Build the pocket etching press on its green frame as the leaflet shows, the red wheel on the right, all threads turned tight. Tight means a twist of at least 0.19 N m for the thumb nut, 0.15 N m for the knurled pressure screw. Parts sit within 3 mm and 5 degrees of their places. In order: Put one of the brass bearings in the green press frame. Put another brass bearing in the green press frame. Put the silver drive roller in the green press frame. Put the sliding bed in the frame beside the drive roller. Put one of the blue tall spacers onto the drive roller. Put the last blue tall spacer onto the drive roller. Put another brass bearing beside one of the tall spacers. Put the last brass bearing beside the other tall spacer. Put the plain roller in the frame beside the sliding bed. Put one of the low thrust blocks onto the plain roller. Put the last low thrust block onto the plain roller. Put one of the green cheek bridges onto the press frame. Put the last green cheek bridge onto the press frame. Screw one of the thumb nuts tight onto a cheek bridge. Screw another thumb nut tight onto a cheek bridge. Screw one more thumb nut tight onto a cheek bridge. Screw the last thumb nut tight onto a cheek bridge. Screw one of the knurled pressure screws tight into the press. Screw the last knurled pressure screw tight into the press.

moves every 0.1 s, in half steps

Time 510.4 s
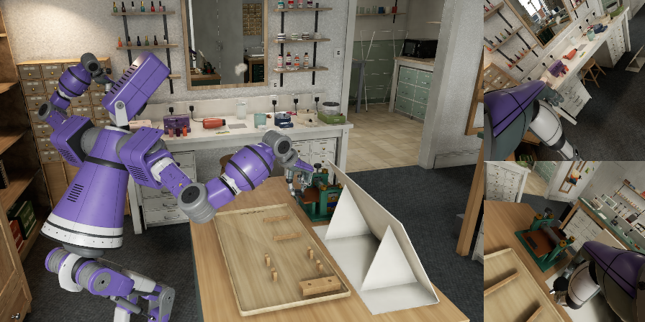C522 R544639522501600500580500560014t515526624i515565625m507545563r490542556e467627479 L340596684500600500482500402096t515512623i521394624m504394625r487393622e285601645

R479480610500456500500e543486530
R479478610502456502500
R477478609502456502500
R478480602500458500500
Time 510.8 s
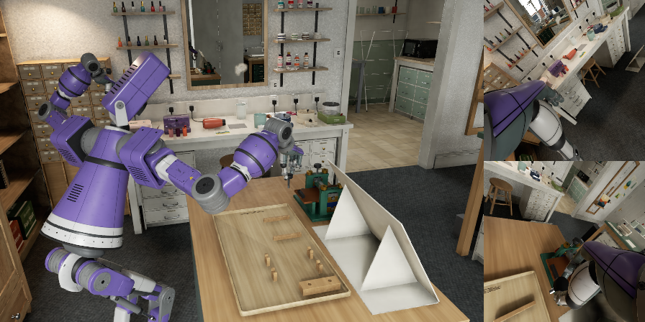C522 R539635546500600500556500583014t515526624i515565625m507545563r490542556e477623486 L340596684500600500482500402096t515512623i521394624m504394625r487393622e285601645

R481482598500462500500
R484484585502468500500
R488488564502476500500
R491492536500486502500
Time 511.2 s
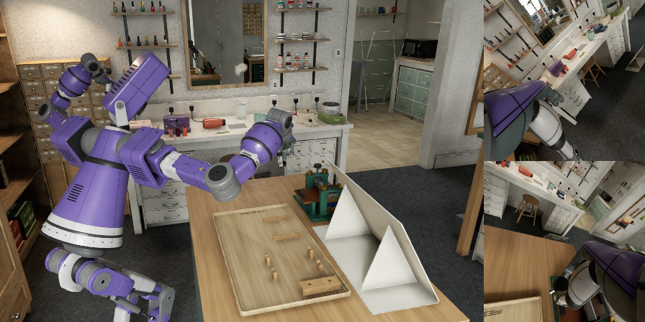C522 R536631564501600500534500594014t515526624i515565625m507545563r490542556e484618493 L340596684500600500482500402096t515512623i521394624m504394625r487393622e285601645

R497496515500494502500
R500500502502498500500
hold
hold
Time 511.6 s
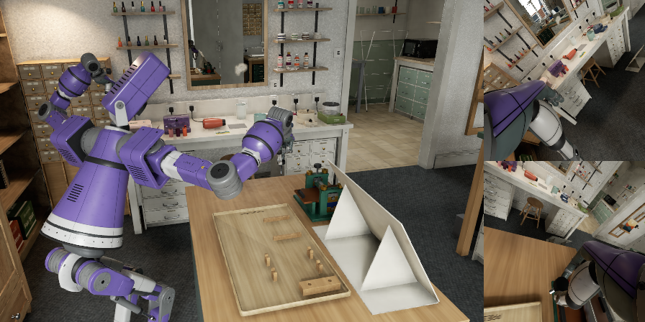C522 R535631566500600500532500595014t515526624i515565625m507545563r490542556e485617494 L340596684500600500482500402096t515512623i521394624m504394625r487393622e285601645

B500501500
B502504498
B504507495
R498498502 B506511491
